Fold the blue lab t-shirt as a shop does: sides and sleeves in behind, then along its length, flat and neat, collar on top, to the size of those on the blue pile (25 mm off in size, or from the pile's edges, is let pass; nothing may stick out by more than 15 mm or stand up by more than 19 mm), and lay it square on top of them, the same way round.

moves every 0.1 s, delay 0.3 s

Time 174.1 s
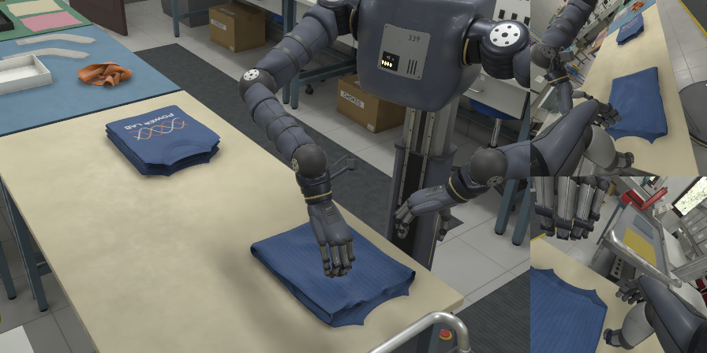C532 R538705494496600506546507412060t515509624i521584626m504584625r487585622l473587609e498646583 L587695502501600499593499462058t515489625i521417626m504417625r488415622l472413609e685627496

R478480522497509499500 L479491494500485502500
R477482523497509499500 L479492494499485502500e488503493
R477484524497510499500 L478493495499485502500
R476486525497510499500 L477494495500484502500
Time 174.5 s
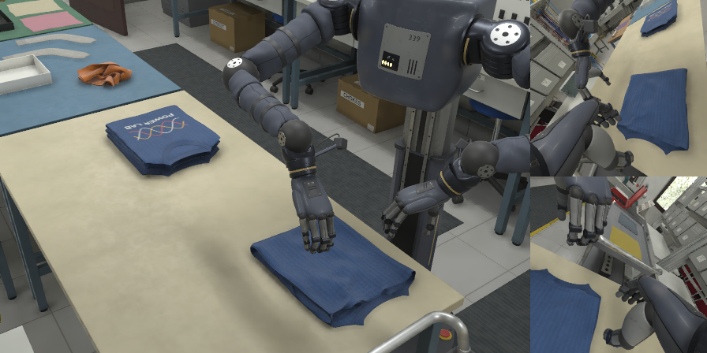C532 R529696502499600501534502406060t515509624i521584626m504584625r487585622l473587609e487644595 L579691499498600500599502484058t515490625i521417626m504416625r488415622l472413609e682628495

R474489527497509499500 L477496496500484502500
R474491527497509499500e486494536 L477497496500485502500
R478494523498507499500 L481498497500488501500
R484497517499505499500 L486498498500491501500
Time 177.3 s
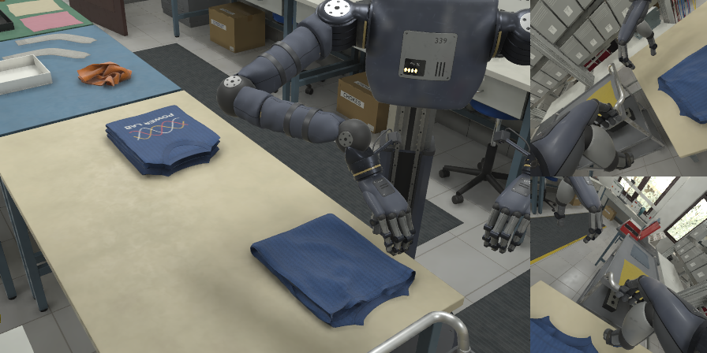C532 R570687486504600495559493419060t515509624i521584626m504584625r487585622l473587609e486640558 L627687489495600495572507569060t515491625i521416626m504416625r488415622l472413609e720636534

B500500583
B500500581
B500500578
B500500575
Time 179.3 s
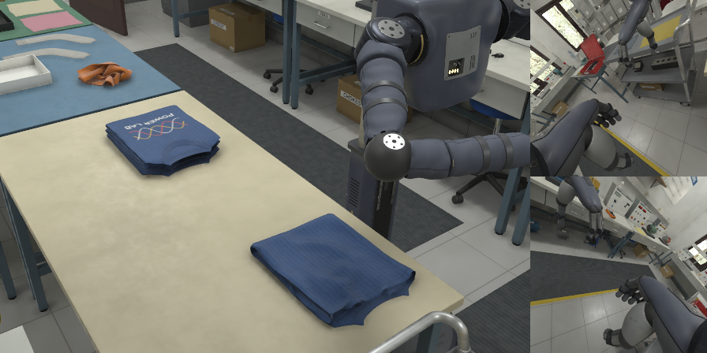C532 R667688498507600499598493483060t515509624i521584626m504584625r487585622l473587609e560640490 L706688540500600494503506600060t515491625i521416626m504416625r488415622l472413609e741636640

B439500500
B436500500
B436500501
B439500501
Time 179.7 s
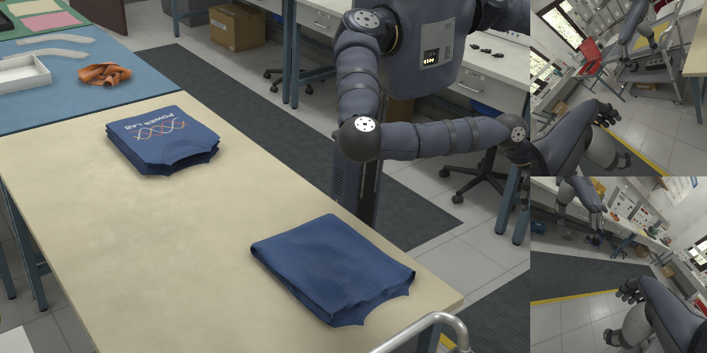C532 R655687517507600499598493483060t515509624i521584626m504584625r487585622l473587609e550640506 L694687558500600493503507600060t515491625i521416626m504416625r488415622l472413609e730636656

B445500501
B453500500
B463500500
B475500500
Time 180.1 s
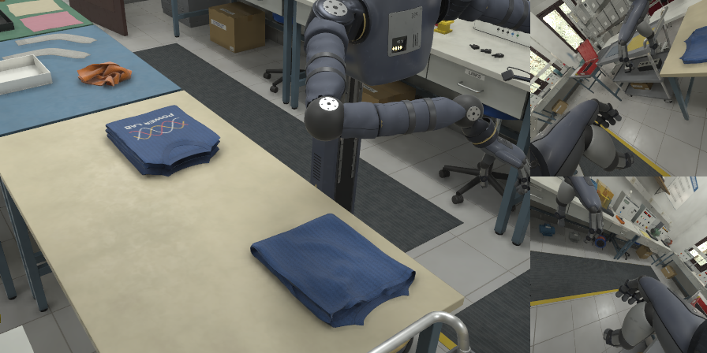C532 R640687539507600499598493483060t515509624i521584626m504584625r487585622l473587609e535640529 L679687581500600493503507600060t515491625i521416626m504416625r488415622l472413609e715636679

B488500500
B497500495
B500500483
B501500467
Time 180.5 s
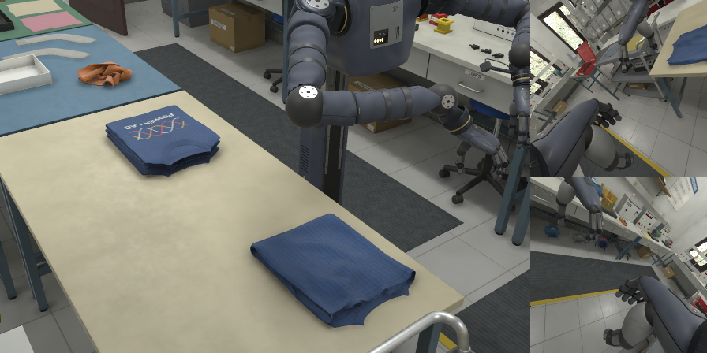C532 R632686552507600499598493483060t515509624i521584626m504584625r487585622l473587609e526640543 L671687593500600493503507600060t515491625i521416626m504416625r488415622l472413609e706636693

R498500499 L497499499 B500500452
R496499500 B500500441
B500500433
R499500500 B500500429
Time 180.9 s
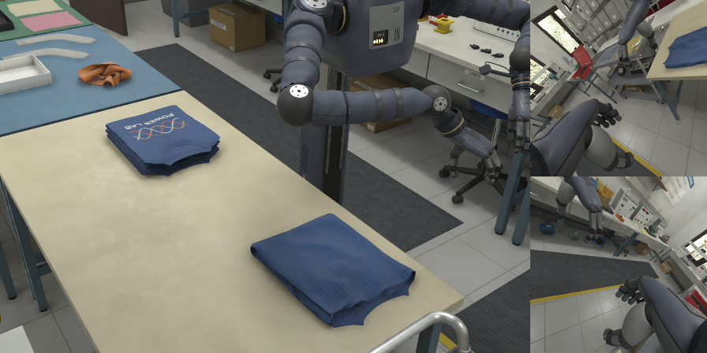C532 R625687547506600498597493477060t515509624i521584626m504584625r487585622l473587609e520640545 L667687586499600493509507599060t515491625i521416626m504416625r488415622l472413609e706636687

B500500428
R500500500 B500500430
B500500436
B500500445
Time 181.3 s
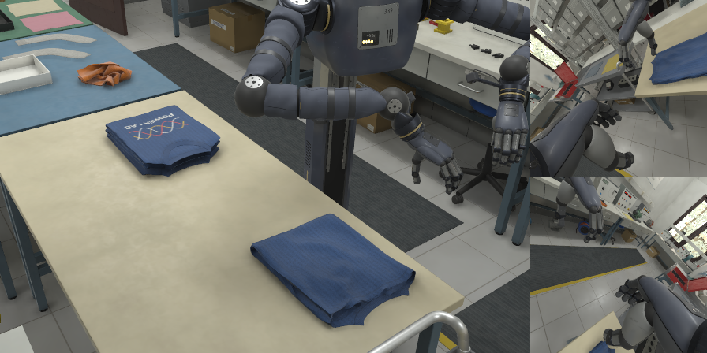C532 R599687538506600497590493458060t515509624i521584626m504584625r487585622l473587609e497640558 L648687568498600493529507595060t515491625i521416626m504416625r488415622l472413609e708636660

B500500458
B500500472
R503500500 B500500487
L503500501
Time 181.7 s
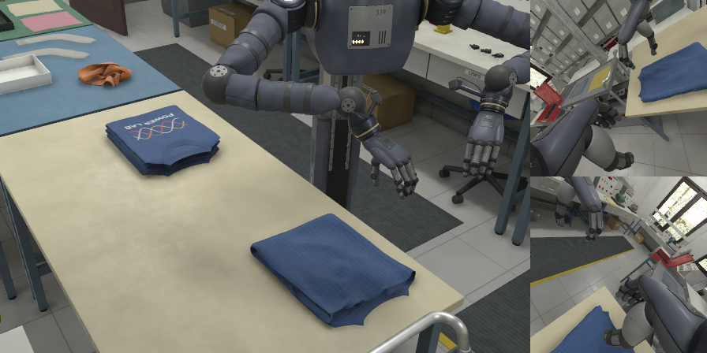C532 R574687535506600496581493442060t515509624i521584626m504584625r487585622l473587609e477640574 L628687556497600494546507588060t515491625i521416626m504416625r488415622l472413609e704636634

R502499501
hold
hold
hold
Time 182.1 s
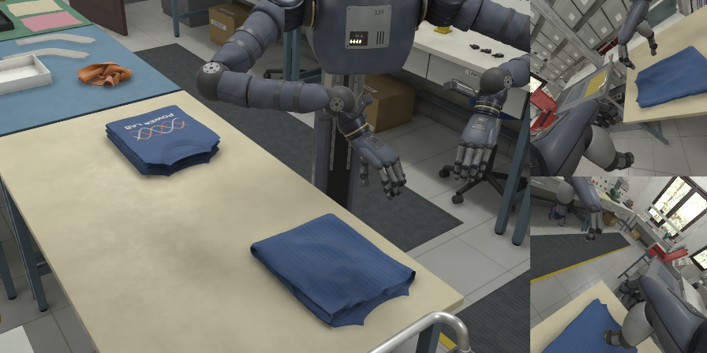C532 R570687535506600496579493439060t515509624i521584626m504584625r487585622l473587609e472640579 L625687554497600494549507587060t515491625i521416626m504416625r488415622l472413609e702636627

R495500495 L495500497500498500500
R491500490500501500500 L490500494500495500500
R486501485500502500500 L484501490500492500500
R482503480501502500500 L480503487501490500500
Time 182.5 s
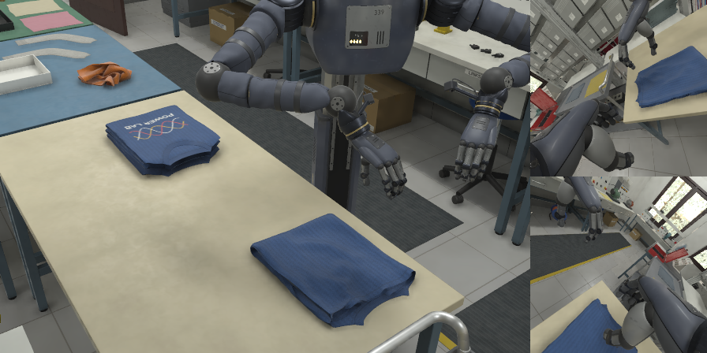C532 R570687535506600496579493439060t515509624i521584626m504584625r487585622l473587609e472640579 L624687554497600494549507587060t515491625i521416626m504416625r488415622l472413609e702636627

R478506475501503501500 L475505484501487500500
R475508472500504501500 L472508482501485500500
R475511472500504501500 L471511482501484500500
R476514473501503501500 L472513483501484499500
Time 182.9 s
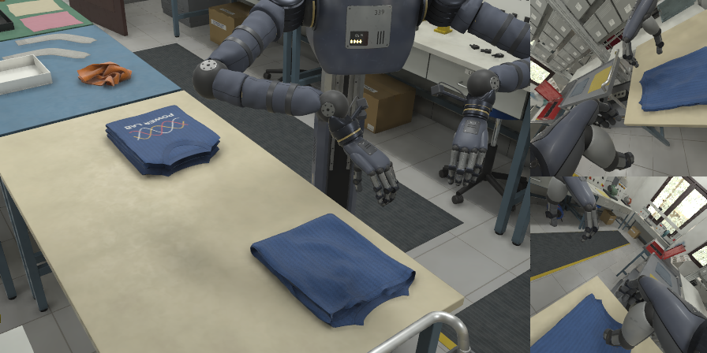C532 R564688528505600497577494437060t515509624i521584626m504584625r488585622l473587609e470639580 L617688549498600495538506593060t515491625i521416626m504416625r488415622l472413609e697641620

R479516475501503501500 L473515484500484499500
R481517476500504501500 L474517484500484500500e464516476
R483519478500504501500 L476519484501484500500
R484521479500503501500 L477520484501484500500
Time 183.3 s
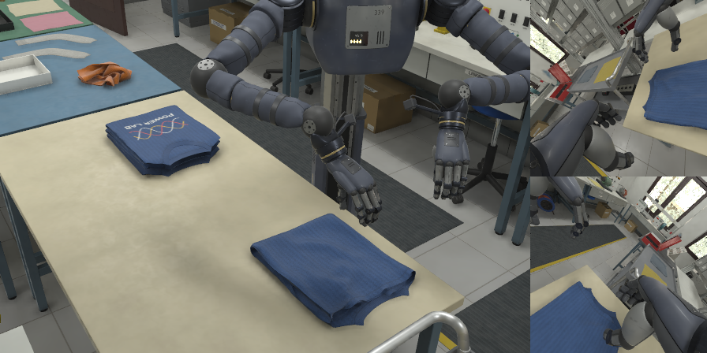C532 R553693516503600497574496433060t515509624i521584626m504584625r488585622l473587609e469639580 L605693542499600496515504599060t515491625i521416626m504416625r488415622l472413609e683651607

R485523481500503500500 L478523486501484500500
R487523482501504500500 L479523486501484500500
R489523483501504501500 L480523487500484500500
R491525484501504501500e512506496 L481525487500484500500
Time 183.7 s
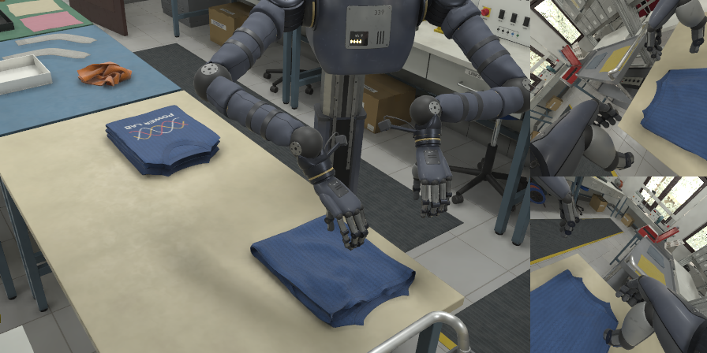C532 R546701506502600498571497429060t515509624i521584626m504584625r487585622l473587609e471641580 L595701535500600497490503599060t515491625i521416626m504416625r488415622l472413609e667658598

R493530486502504499500 L483530487500485502500
R493534487504504497500 L486534487499486505500
R495533490504503496500 L490533489498488506500
R497529492503502497500 L493529491498491505500e483508503
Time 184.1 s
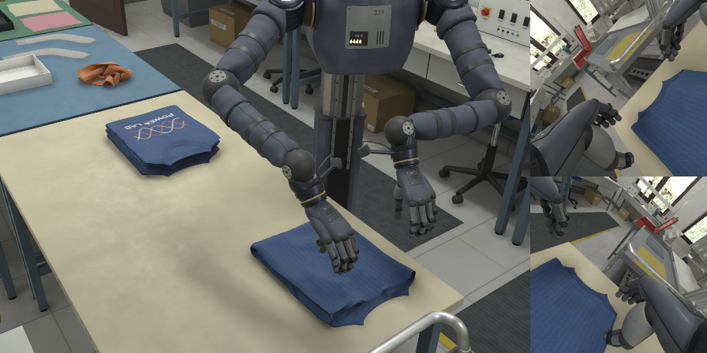C532 R541712499502600500566499425060t515509624i521584626m504584625r488585622l473587609e476645579 L586712529500600498467501594060t515491625i521416626m504416625r488415622l472413609e651664594

R499522495502502498500 L495522494498494504500e488504502
R499516497 L497516496498496503500e491504502
R499508499501501499500 L499508498
L500502500500499500500
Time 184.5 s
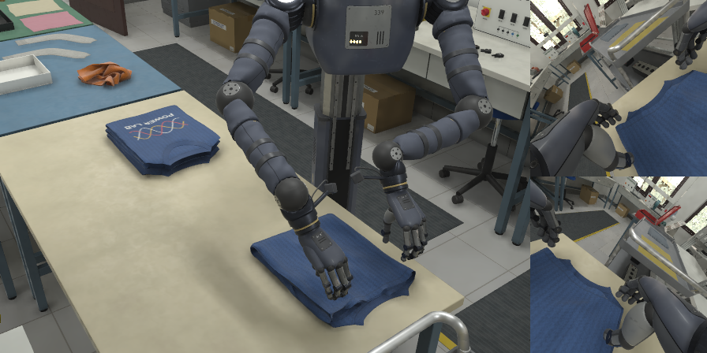C532 R539726495507600506563500422060t515509624i521584626m504584625r487585622l473587609e484652577 L581726524493600496452500588060t515491625i521416626m504416625r488415622l472413609e640669595

R500499500
hold
hold
hold
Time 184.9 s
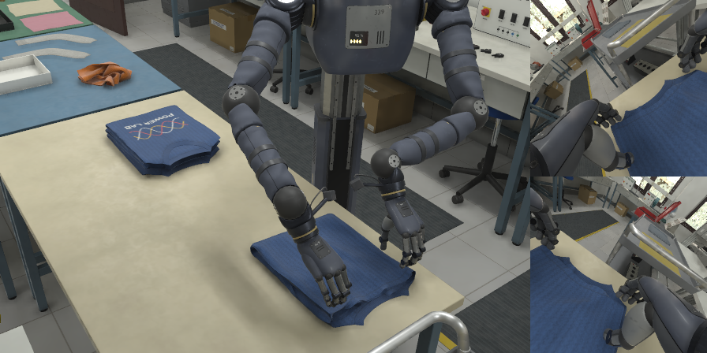C532 R539729495508599507562500422060t515509624i521584626m504584625r488585622l473587609e488654577 L581729524491599495449500586060t515491625i521416626m504416625r488415622l472413609e637670596

R500502500 L500503500
R500506501 L500506500
R500510502 L499510500
R499512502 L499512500499501500500
R499514502499501500500 L499514501
R499513502 L500514501500501500500
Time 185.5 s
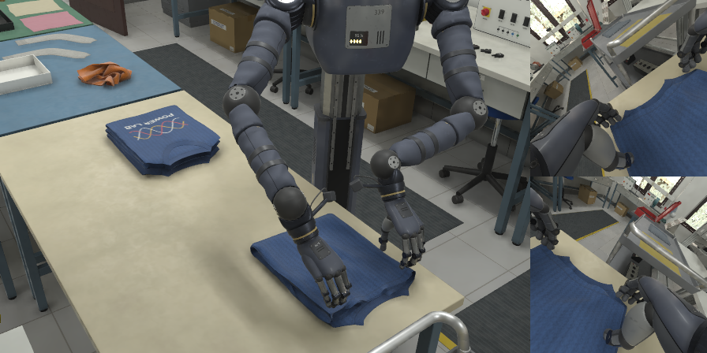C532 R539730495508599507562500422060t515509624i521584626m504584625r487585622l473587609e488655577 L581730524491599495449500586060t515491625i521416626m504416625r488415622l472413609e637671596

R499510502 L500510501
R500508501 L500507501
L500504500
R500501500
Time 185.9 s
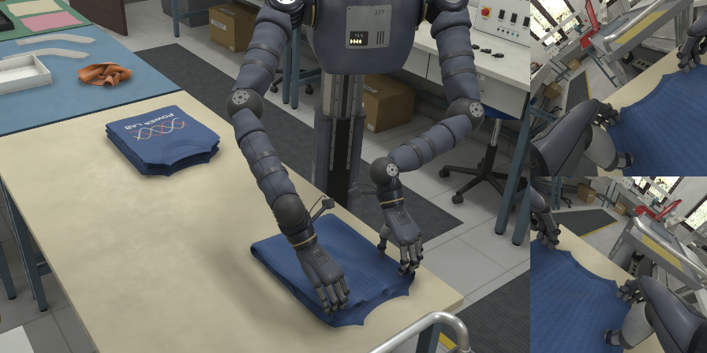C532 R538736496508599506561500421060t515509624i521584626m504584625r488585622l473587609e490657578 L580736524491599495450500587060t515491625i521416626m504416625r488415622l472413609e635672597

L500500500
hold
hold
hold
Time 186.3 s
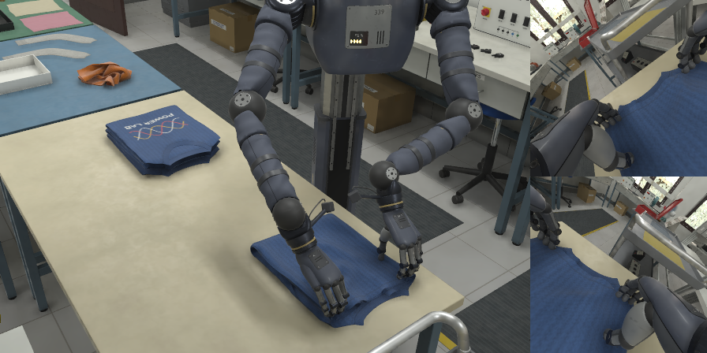C532 R538738496508599506561499421060t515509624i521584626m504584625r487585622l473587609e492658579 L580738524491599495451500587060t515491625i521416626m504416625r488415622l472413609e635673598

R501501500 L500502500
R501502500 L500503500
L500504500
R500502501
Lt500500499
Rr500499499 L499502500m500499500
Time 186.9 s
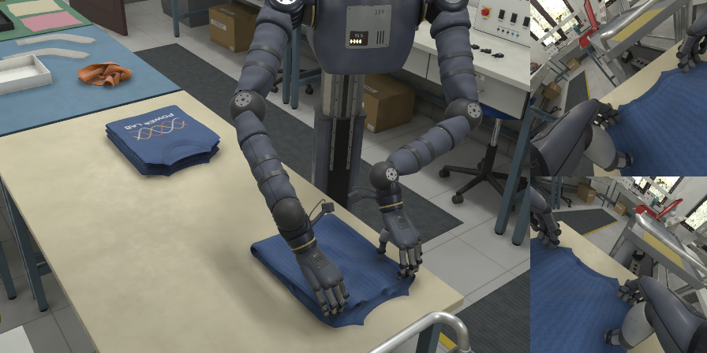C532 R538738496508599506561499421060t515509624i521584626m504584625r487585622l473587609e492659578 L580738524491599495451500587060t515491625i521416626m504416625r488415622l472413609e634673598

R500502500
L500502500
R500502500t499500500 L500502500
R500502500 L500503500
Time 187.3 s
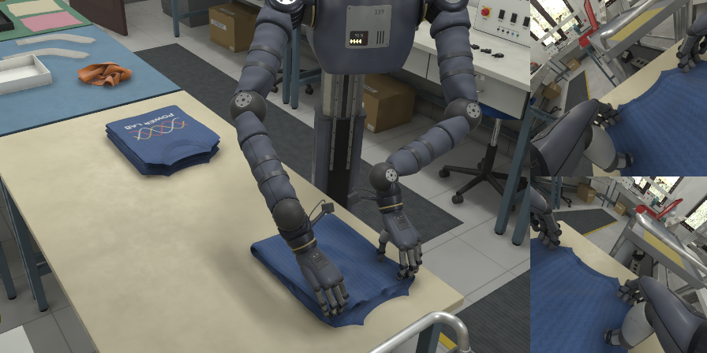C532 R539738496508599506561499421060t515509624i521584626m504584625r487585622l473587609e492659579 L580739524491599495451500587060t515491624i521416626m504416625r488415622l472413609e634673598

hold
R500502500t500500501r500500501
L500503500t501500501
R500503500
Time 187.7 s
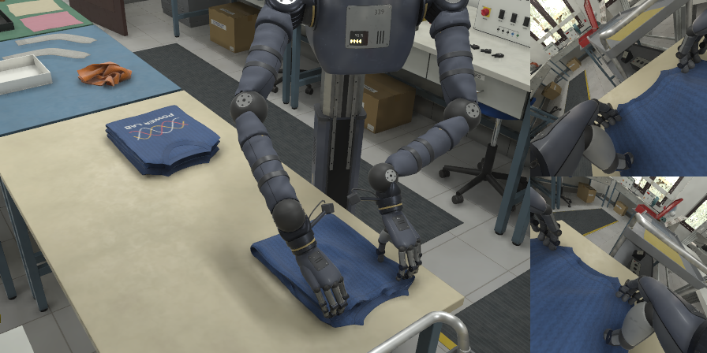C532 R539739496508599506561499421060t515509624i521584626m504584625r487585621l473587609e493659579 L580739524491599494451501587060t515491624i521416626m504416625r488415622l472413609e634673598

Rm501500501
Rt500498500r500498500l500498500 Lm501499501
Rt500505499i500496500m500498500r500494500l500494500 Lt501500500
Rt501512498i500493499m500497499
Rt501517498i500491499m500495499r500495500l500496500 Lm500499501
Rt500511499m500495500r500494500l500495500
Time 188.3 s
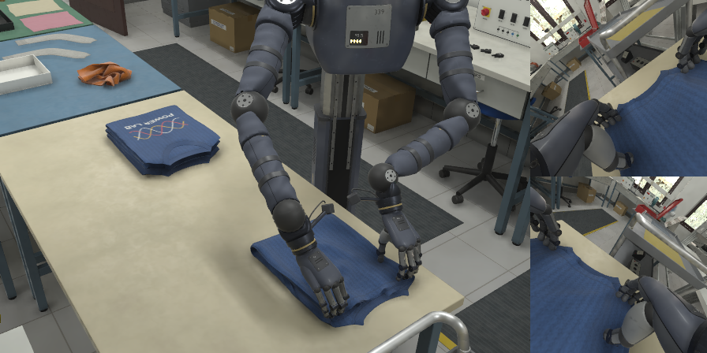C532 R539739496508599506561499421060t515509625i521584626m504584626r488584622l473586609e493659579 L580739524491599494451501587060t515491625i521416626m504416625r488415622l472413609e634673598

Rt500505500i500495500m500494500r500493500l500494500
Rt499500500m500495500r500493500l500493500
Rt500501500i500497500m500495500r500494500l500495500 Lt501498500i500502500m500502500r500502500l500502500
Rt501514497i500491499m500493499r500495499l500496500 Lt500496500i500504500m500505500r500505500l500504500
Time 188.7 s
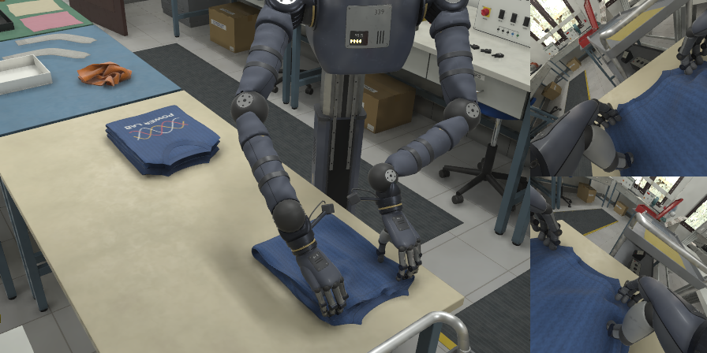C532 R539739496508599506561499421040t516522623i521576625m504579625r488577622l473579609e493659579 L580739524491599494451501587060t515491625i521416626m504416626r488415622l472413609e634673598

R500503500t502529491i499483496m500490498l500497500 Lm500505500l500504500
Rt504537485i499479494m500487497r500497500l500497500 Lt500495500i500505500m500505500r500505500l500504500
Rt503529487i499483495m500487497r500495500l500495500 Li500505500m500505500r500505500l500504500
R499502500t502519491i500486496m500490498r500494500l500494500 Lt500496500i500505500m500505500r500505500l500504500
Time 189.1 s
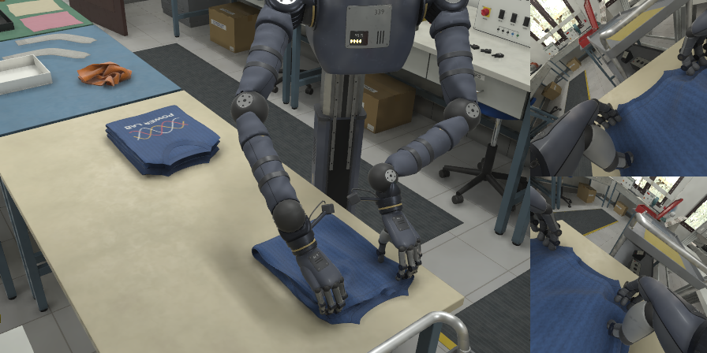C532 R539739496508599506561499421029t516527623i521569624m504573624r488570622l473572609e493659579 L580739524491599494451501587056t515490625i521418626m504418625r488418622l472416609e634673598

Rt502518492i500484495m500491499r500493500l500494500 Lt500496500i500506500m500505500r500505500l500504500
R499503500t502520490i500482494m500491498r500494500l500494500 L500504500t500495500i500506500m500505500r500505500l500504500
Rt502521489i499481493m500490497r500495500l500495500 Li500506500m500505500r500505500l500504500
Rt502522489i499480493m501489497r500495500l500496500 L501503500t500495500i500506500m500505500r500505500l500504500
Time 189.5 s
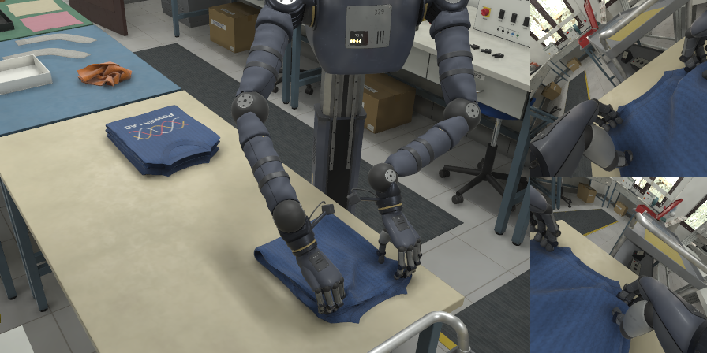C532 R539739496509599506561499421003t517545618i520562623m504563623r487565622l472566609e493659579 L580739524491599494451501587048t515487625i521424626m504423625r488423622l472421609e634673598

Rl500497500 Lt500495500i500506500m500505500r500506500l500504500
Rt503523487i500479492m501489496r500496500l500497500 Lt500494499i500507499m500505500r500506500l500505500
Rt503525487i500478492m500488496r500496500l500497500 Lt500493499i500507499m500504500r500506500l500505500
Rt503525486 L501504500i500507500m500504501r500506500l501505500
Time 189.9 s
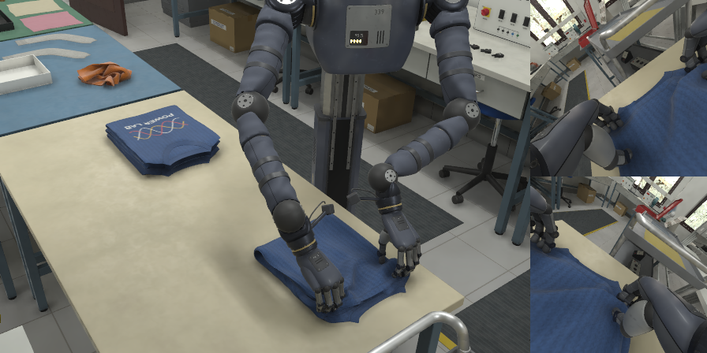C532 R539739496509599505561499421002t517545619i520561624m504561624r487559622l472560609e494659579 L580739524491599494451501587040t515484625i521431626m504429625r488429622l472426609e633673598

Ri499477491r500497499 Lt500494500i500505500m500504500r500506500l501506500
Rt502527485i497476490m501488495r500497499l500498500 Li500506500m500504500r500506500l500506500
Lt500494500i500507499m500505500r500506500l500505500
Rt501529484m501487495r500497500l500498500 Lt500493500i500507500r500506499l500506500
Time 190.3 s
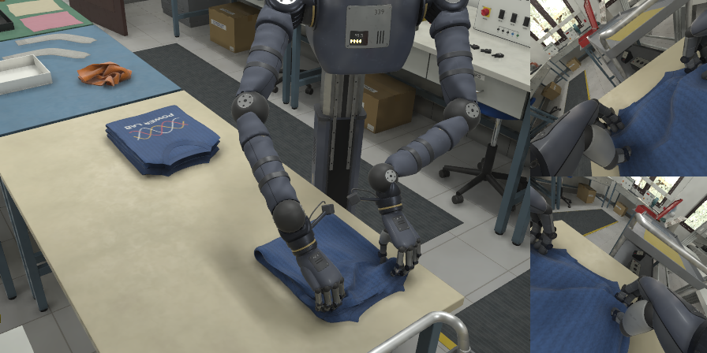C532 R539739496509599505561499421001t519544620i524561625m503559625r487556622l472557609e493659579 L580740524491599494451501587030t515481624i521437626m504434625r488436622l472432609e633673598

Ri502476490 L500505500t500497499i500507499m500504500r500507499l500506500
R499503500l500499500 Li500508499m500504500r500506499l500506500
Ri503475490m501488495r500498499l500499500 Lt500498499i500509498m500504500r500505500l500506500
Rt502530483l500498500 L501504501i500508499m500504501r500505500l500506500
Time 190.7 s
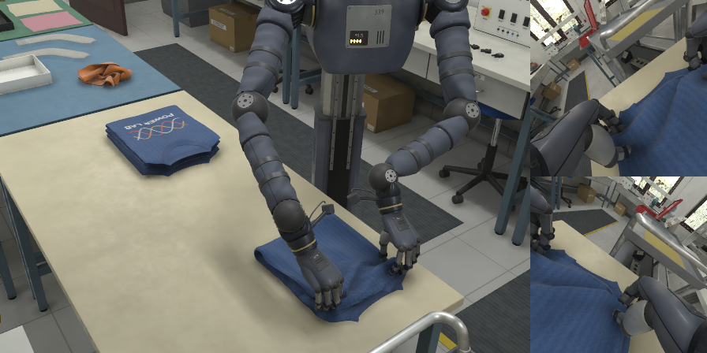C532 R539739496509599505562499421000t516544621i516560625m503558625r487554622l472555609e493659579 L580739524491599494451501587024t515479625i521441626m504439625r487443622l472440610e633673598

Rm501488495 Li500502499m500504500r500506500l500506500
Ri500474489m501488495r501498500 Lm500505500r500506499l500505500
Rt503531482m501487494 L500505501t499496500i499501499m500505500
Rl500499500 Lm500505500
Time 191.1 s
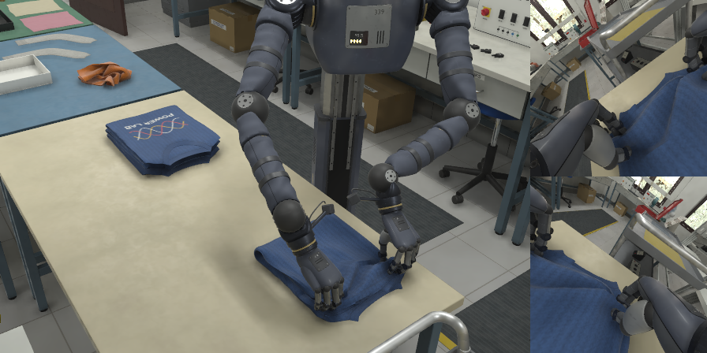C532 R539739496509599505562499421000t518544621i519560626m503557625r487552622l472554609e493659579 L580739524491599494451501587021t516481624i522447627m504443625r487448622l472447610e633673598

R499503501r500498500 Lm500505500
Rt501532481i497474488 Lt499487499i500505499m500502499
Lt501471493i499513494m500506496
L500504501t503456484i498521489m501511494
